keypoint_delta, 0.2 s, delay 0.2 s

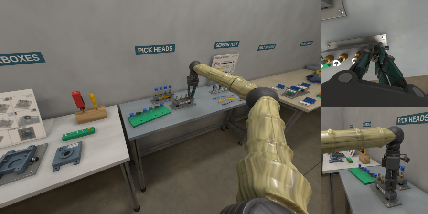R 256 474 911, -1 100 0, 100 1 -2, 15. Camera 1424, 0 55 83, 100 0 0

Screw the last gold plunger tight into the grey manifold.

R499501500521499515479499487
